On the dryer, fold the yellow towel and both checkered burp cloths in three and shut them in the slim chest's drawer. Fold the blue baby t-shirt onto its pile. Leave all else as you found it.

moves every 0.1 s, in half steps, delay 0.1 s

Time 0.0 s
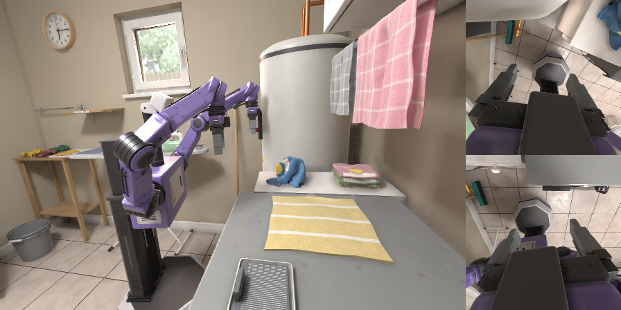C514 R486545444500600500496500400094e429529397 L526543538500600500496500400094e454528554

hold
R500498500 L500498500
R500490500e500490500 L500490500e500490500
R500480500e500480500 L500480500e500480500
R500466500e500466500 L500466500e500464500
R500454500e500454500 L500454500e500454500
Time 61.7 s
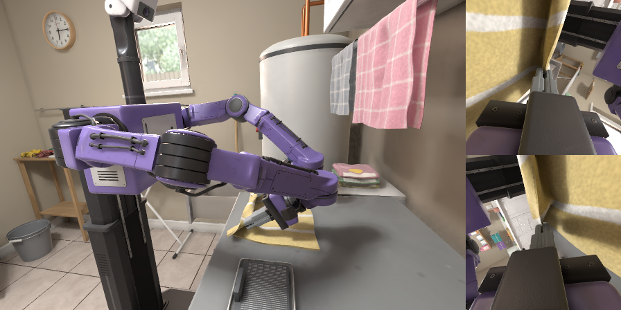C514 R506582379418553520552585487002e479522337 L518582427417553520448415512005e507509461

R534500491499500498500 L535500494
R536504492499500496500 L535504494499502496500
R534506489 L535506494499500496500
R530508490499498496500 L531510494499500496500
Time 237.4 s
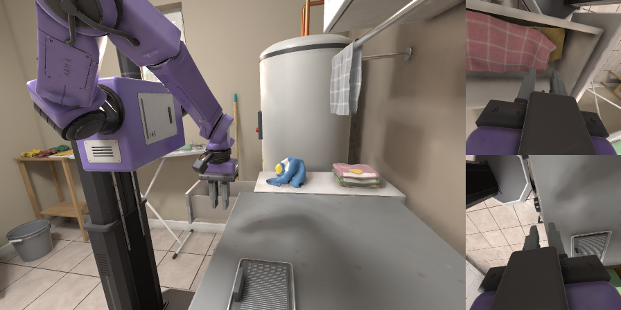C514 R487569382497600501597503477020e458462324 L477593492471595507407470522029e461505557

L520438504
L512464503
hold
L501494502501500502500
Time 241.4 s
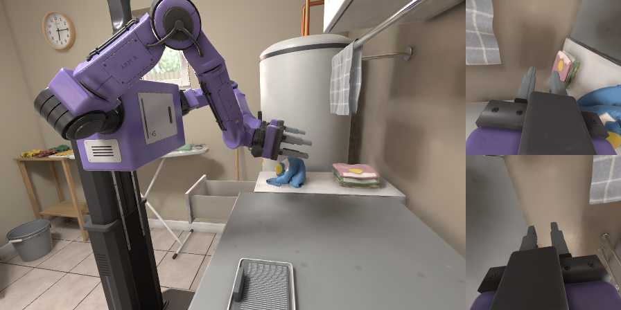C514 R555536401596518477517402497028e474460371 L566537446595519477481598504029e498483528

R531466507489500453500e537564494 L534460497489500451500e535402366
R531466507489500451500e536568498 L534458497490498449500e529446386
R529468508487500450500e534570499 L530462498488500449500e529486408
R526468510487500450500e531574494 L524466497487500450500e530516432
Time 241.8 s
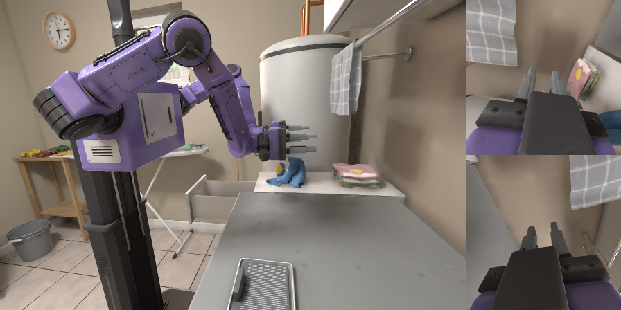C514 R561531402597490476490401503028e479469371 L571531446597490477510599498029e503471510

R521470508487500450500e529574494 L516468496487500450500e528532448
R513470504487500450500e524572497 L510468495487500450500e528546460
R506472500487500450500 L506470495487500450500e526554468
R502472499485498450500 L503472497487500450500e523554469
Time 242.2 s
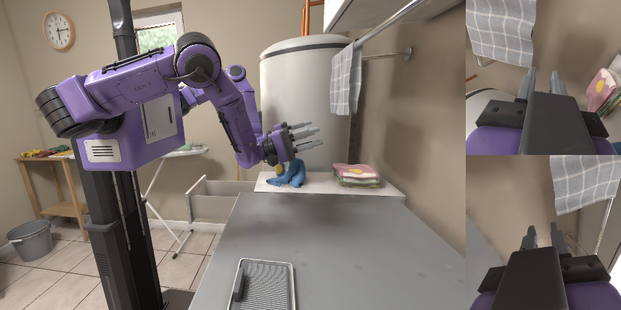C514 R563526402591465477466406508028e483480370 L573526445591464478535593492029e507476503

R499476502486498454500 L500476500489500453500e520552473
R499480502488498461500 L499480502491500460500e517546478
R498486501492500471500 L498486499494500471500e511532482
Le507522492
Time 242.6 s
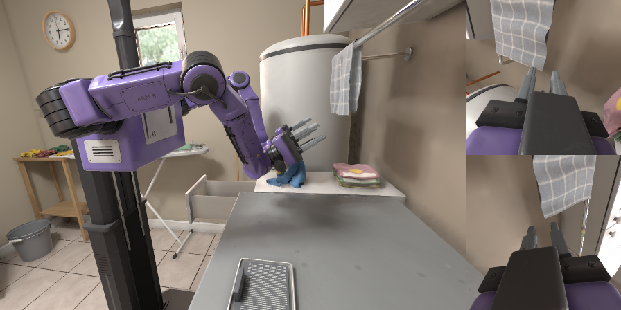C514 R563523402583447480449415513028e485488371 L574523445583447480551585488029e510483500

hold
hold
hold
hold
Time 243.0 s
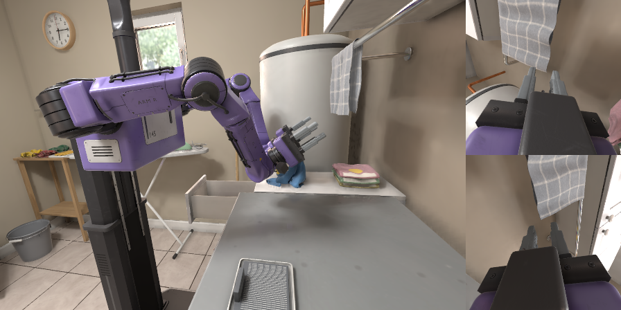C514 R563523402580444480446417514028e485489371 L573523445581444481554583487029e510484499

hold
R507498498499500496500 L508498500499500496500
R515496498498500491500 L516496503497500489500e504512485
R525492499497500482500 L530494505495500482500e508520473
R534490499494500477500 L542492506495500476500e509526461
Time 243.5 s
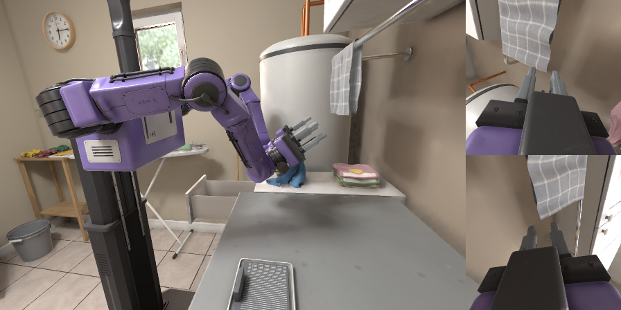C514 R564523402578441480443419514028e485491372 L575523445579441482557581486029e511486498

R538484499494500471500 L549488504493500473500e510534459
R538482497492500471497 L549488502494500471500e509540455
R536478498493498473500 L546484499493500473500e506534450
R537476496493498479500 L543480496494500477500e502522449
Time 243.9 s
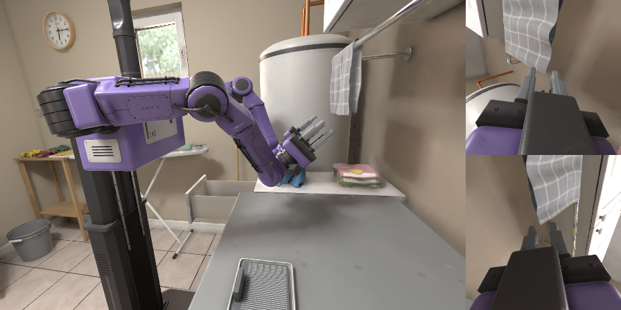C514 R570521402570431482433428517025e485499376 L582521446570431483567572484029e512491491

R535470495496498486500 L540474493e502510449
R535464494496500491500 L538468492496500491500e498494449
R533458493 L536460492e496480451
R533454493499500496500 L533454493499500496500e491470452
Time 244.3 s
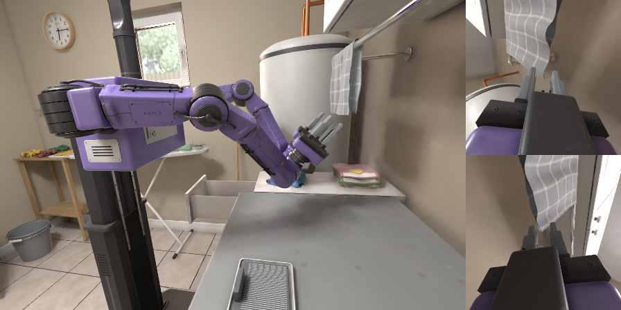C514 R575516401564425484427434518025e485502379 L588518445564425485573566483029e512492484

R529456494 L529454494e493472460
R522464496 L523460494499500498500e491474466
R513476498501500498500 L514474496
R507486498
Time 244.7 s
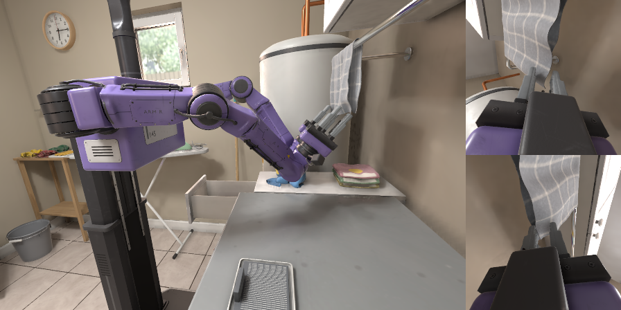C514 R580510400563424485426435518025e485501380 L593511444563424485574564482029e511488478

hold
L500498500
hold
L498498499500500500497
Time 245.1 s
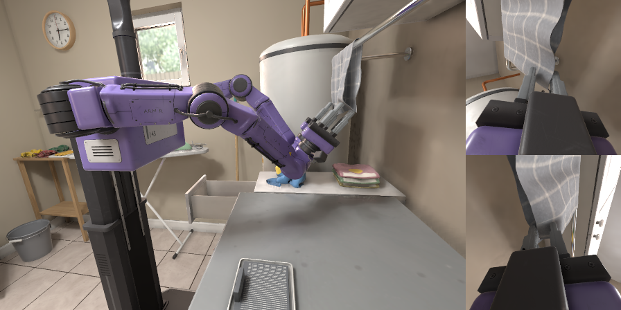C514 R580509400562423484425436518025e485501380 L593510444563424485574564482029e511487477

hold
hold
L500500500
hold
R500498500500500500490 L500500500500500500490
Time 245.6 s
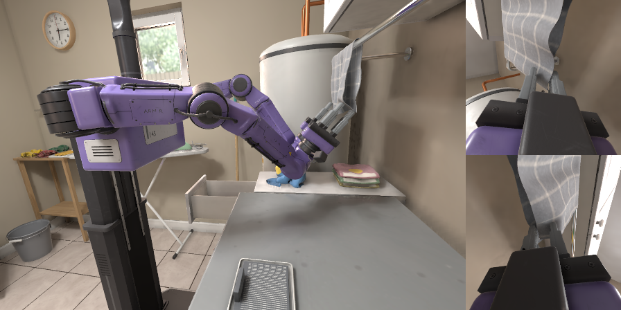C514 R580509400562423484426436518025e485501380 L593510444563424485574564482026e511487477

R498498499500500500490 L500500500500500500490
R498496499500500500490 L498498499500500500493
R498496501500500500493
R498496501500500500493 L498496501500500500495
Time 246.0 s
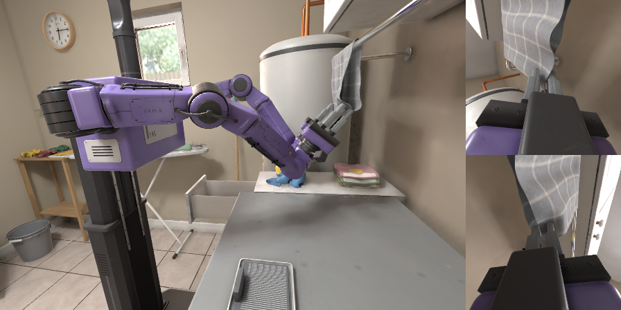C514 R580509400562423484426436518006e485500380 L593510444563424485574564482009e511487477

R498496501 L498496501
R498496501500500500495 L498496501
R498496499
hold
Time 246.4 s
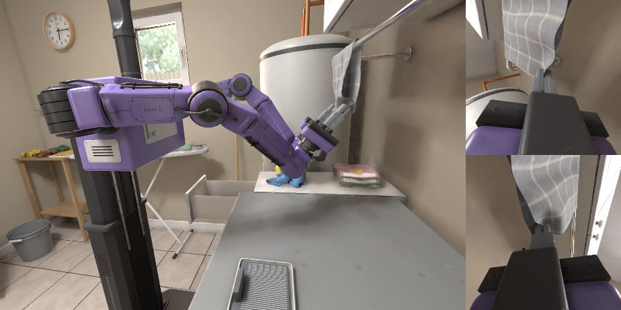C514 R580508400562423484426436518002e485500380 L592509444563424485574565482002e511487478

hold
hold
hold
hold
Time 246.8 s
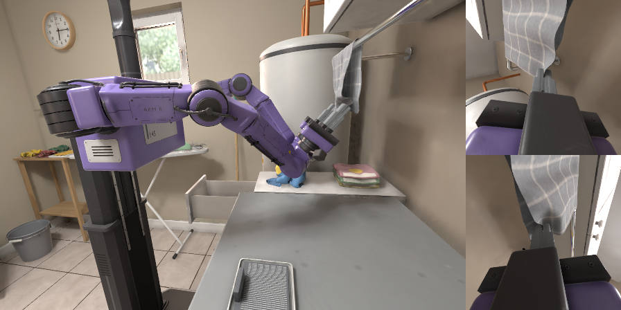C514 R580508400562423484426436518002e485499380 L592509444563424485574565482002e511486478

hold
hold
hold
hold
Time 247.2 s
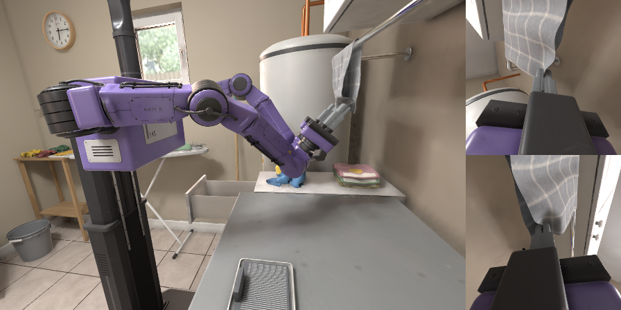C514 R580508400562423484426436518002e485499380 L592509444563424485574565482002e511486478

hold
hold
hold
hold
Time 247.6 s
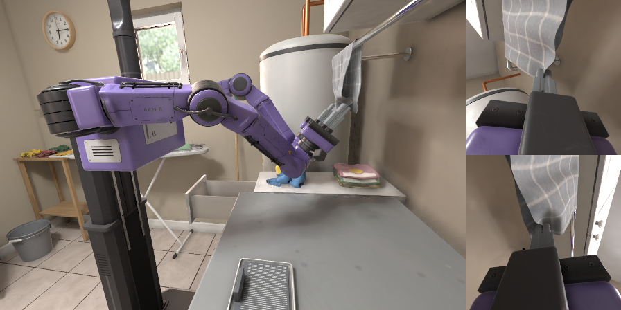C514 R580508400562423484426436518002e485499380 L592509444563424485574565482002e511486478

hold
hold
hold
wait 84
R498498501500500500510 L500500500500500500505
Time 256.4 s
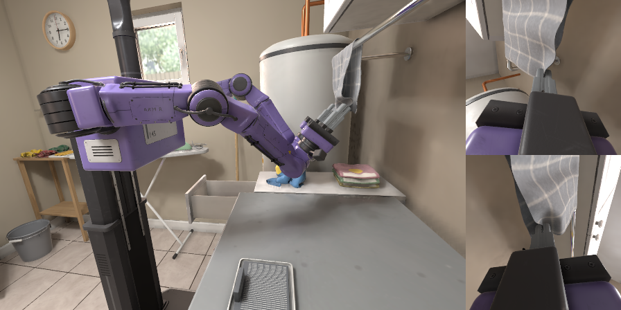C514 R580508400562423484426436518002e485499380 L592509444563424485574565482002e511486478

R496498501500500500514 L498500499500500500514
R493496502 L498504499
R491494502498500499505 L498506499501500498506
R491494502 L498508499
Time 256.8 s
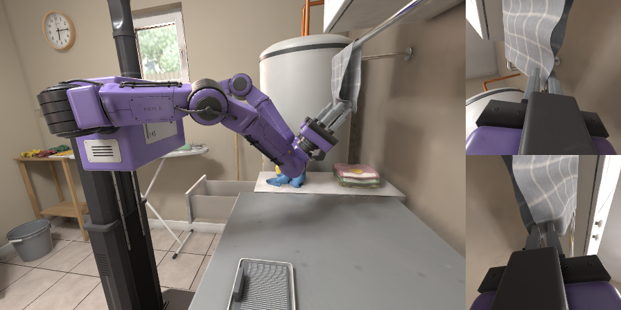C514 R579507400562423485426436518021e485498380 L592510444563423485574564482022e511487478

R491496502499500498500 L498508501
R493500502499500496500 L491510502499500496500
R494500500500500494503 L486512504
R496502501 L484512504499500496500
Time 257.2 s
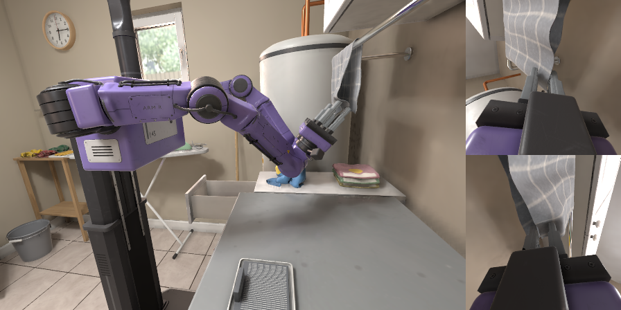C514 R578507401561422485425437519024e485498379 L591511444561422485575563482022e511489478

R498502501499500496500 L486510504499500496500
L489506503
hold
hold
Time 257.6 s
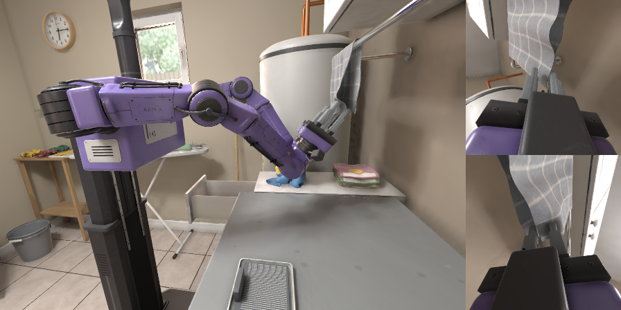C514 R577508401560421485423438519024e485500379 L590512445560421486576562482022e512490480

hold
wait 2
R496498501500500500492 L498496499500500500493
R491496502500500500485 L496492501500500500487
R487494502 L494488500
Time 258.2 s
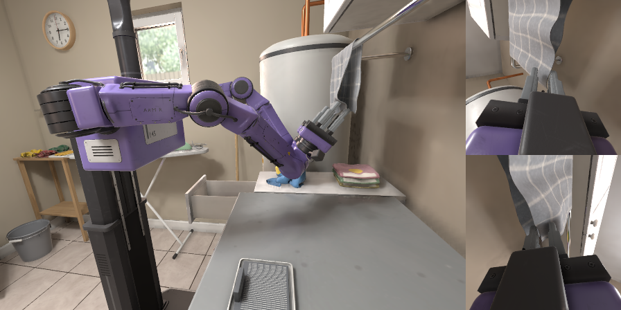C514 R577508401560421485424438519007e485499379 L589512445560421486576562482009e512490480

R487494502500500500493 L493486502500500500491
R487494502 L493486502
R487494502 L493488502
L496492501
